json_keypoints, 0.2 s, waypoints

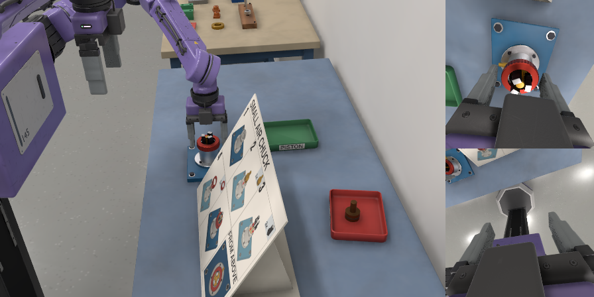R 343 -107 422, 0 0 -100, 0 -100 0, 94. L 476 190 75, 0 0 -100, -100 -7 0, 72. Base. Camera 632 -935 835, -9 82 -57, 100 7 -5
{"right": {"points": [342.5, -106.8, 541.7, 342.6, -49.8, 421.7, 342.5, -163.8, 421.7]}, "left": {"points": [476.5, 190.2, 194.6, 430.1, 187.0, 74.7, 522.1, 193.5, 74.5]}, "base": [0.0, 0.0, 0.000]}

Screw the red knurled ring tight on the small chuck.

{"right": {"points": [342.2, -107.3, 542.4, 342.3, -50.3, 422.4, 342.2, -164.3, 422.4]}, "left": {"points": [476.1, 190.5, 194.6, 456.3, 148.7, 74.7, 496.0, 231.9, 74.5]}, "base": [-0.1, 0.0, -0.001]}
